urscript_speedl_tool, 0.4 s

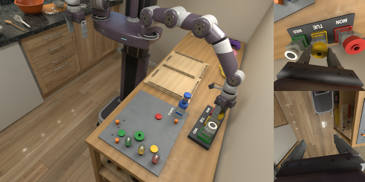R -292 444 898, 0 100 0, 85 0 -52, 94. L 507 647 539, 7 99 -14, 88 1 48, 51. Base. Camera 1641, 7 69 72, 99 -10 0

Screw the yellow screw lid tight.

speedl(in_tool([0.000, 0.000, 0.000, 0.00, 0.00, 0.00]), a=5) # right
rq_move(0) # right
speedl(in_tool([-0.001, 0.001, 0.001, 0.25, -0.01, 1.64]), a=5) # left
rq_move(131) # left
set_base([0.000, 0.000, 0.000])
